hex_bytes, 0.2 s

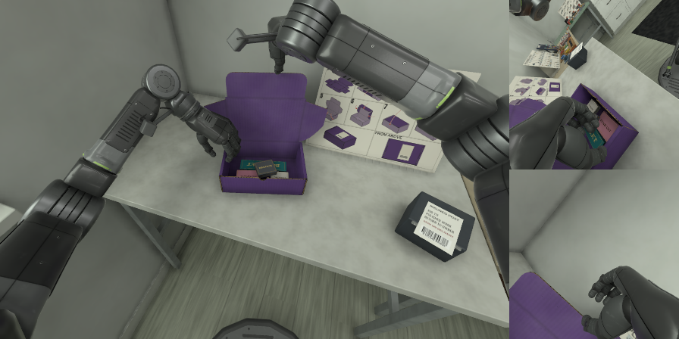R 52 219 544, 2 87 50, -11 -49 86, 29, tips 15 25 124, 21 69 125, 4 69 125, -12 70 121, -27 72 110. L -94 420 429, 6 99 15, -95 1 31, 31, tips 15 -24 124, 21 -70 125, 4 -70 125, -12 -71 122, -28 -73 109. Base. Head 3 44. Camera 544, 0 75 67, 100 0 0

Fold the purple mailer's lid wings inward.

807802801800800800B1880080080080080080080080080080080080080080080080280181080880B7FCAD6800800800800800800800800800800800800800800800800800800800800
